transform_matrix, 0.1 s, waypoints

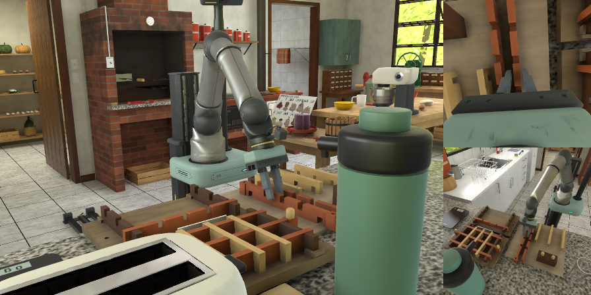R 645 -200 42, 36 0 -93, 0 -100 0, 24. Base. Camera 1372 -896 395, -79 57 -22, 59 81 -3
matrix: 0.935 -0.004 0.355 0.645 -0.003 -1.000 -0.002 -0.200 0.355 0.001 -0.935 0.042; gripper: 0.024
base: 0.000 0.000 0.000

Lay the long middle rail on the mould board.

matrix: 0.934 -0.004 0.357 0.648 -0.003 -1.000 -0.003 -0.200 0.357 0.002 -0.934 0.036
